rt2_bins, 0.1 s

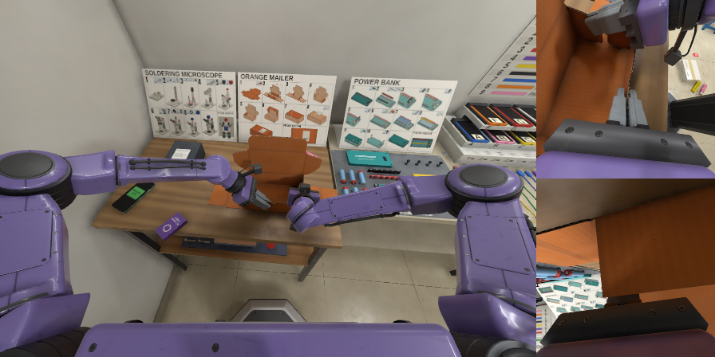R 527 -126 873, 82 -15 -56, 17 99 -1, 2. L 462 9 870, -9 -66 -74, -100 7 6, 8. Base. Head 0 52. Camera 125 0 1437, 62 0 -78, 0 -100 0

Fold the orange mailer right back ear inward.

0 128 128 128 128 128 128 255 128 136 136 128 128 128 207 128 128 128 128 128
